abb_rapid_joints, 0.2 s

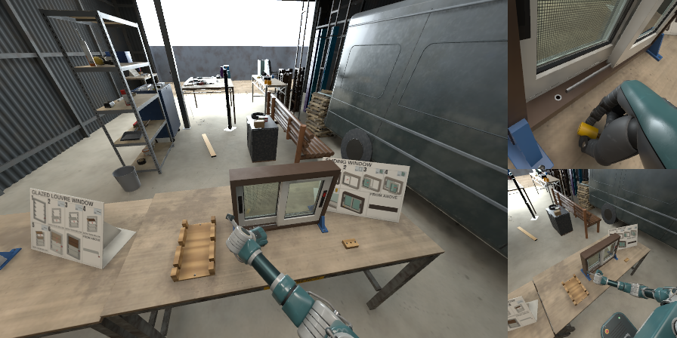R joints 25 6 -38 78 161 87 -76, 588 -76 28, 23 12 -97, 44 -90 0, 6, tips 15 30 124, 16 59 125, 6 45 65, -10 42 58, -21 41 52. Torso joints 771. Base. Head -8 35. Camera 141 -14 749, 81 -11 -57, -14 -99 0
MoveAbsJ [24.7,6.3,-38.2,77.9,160.7,86.8,-75.9], vmax, fine, tool0;
g_MoveTo 6.5;
Set_thumb [15.2,30.5,124.0];
Set_index [16.2,59.4,125.5];
Set_middle [6.5,44.6,64.8];
Set_ring [-9.8,42.3,57.7];
Set_little [-21.4,41.0,52.4];
Set_torso [770.8];
Set_base [0.0,0.0,0.0];
Set_head [-8.1,35.0];

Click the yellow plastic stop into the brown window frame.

MoveAbsJ [21.9,9.5,-38.0,83.2,162.0,86.5,-78.1], vmax, fine, tool0;
g_MoveTo 0.0;
Set_thumb [15.6,36.7,122.8];
Set_index [16.9,53.8,123.8];
Set_middle [6.4,44.1,65.1];
Set_ring [-9.9,42.5,57.7];
Set_little [-21.0,41.0,52.3];
Set_head [-8.0,35.0];
